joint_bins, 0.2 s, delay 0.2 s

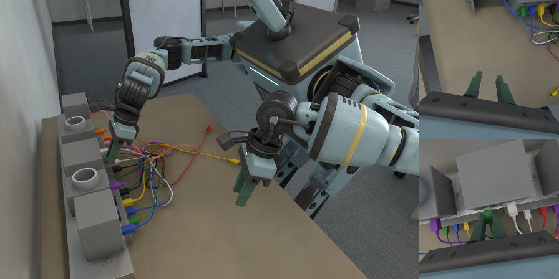R joints 124 4 -95 66 72 -75 65, 672 7 137, 45 0 -90, 0 -100 0, 16. L joints 149 80 -105 125 95 -83 25, 442 359 199, 27 -11 -96, -34 -94 1, 32. Torso joints 362. Base. Camera 721 829 680, -34 -78 -53, -92 40 0

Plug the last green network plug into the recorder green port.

127 127 128 124 128 129 125 18 128 128 128 128 128 128 128 74 128 128 128 128
